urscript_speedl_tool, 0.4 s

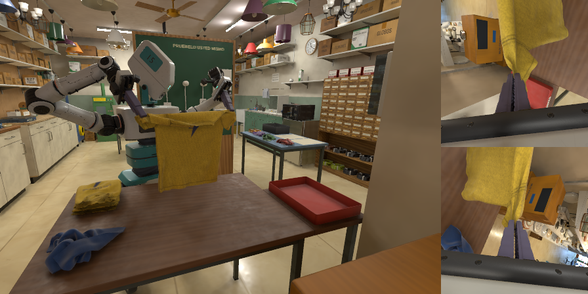R -284 78 793, 58 69 -42, 45 -71 -54, 4. L 50 77 1073, 32 70 -64, -45 71 54, 2. Base. Camera 1306, 0 24 97, 100 0 0

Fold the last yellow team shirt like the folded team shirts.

speedl(in_tool([0.007, -0.047, -0.037, 0.32, 0.00, 0.08]), a=5) # right
rq_move(245) # right
speedl(in_tool([0.007, 0.047, -0.036, -0.30, 0.02, -0.06]), a=5) # left
rq_move(249) # left
set_base([0.000, 0.000, 0.000])
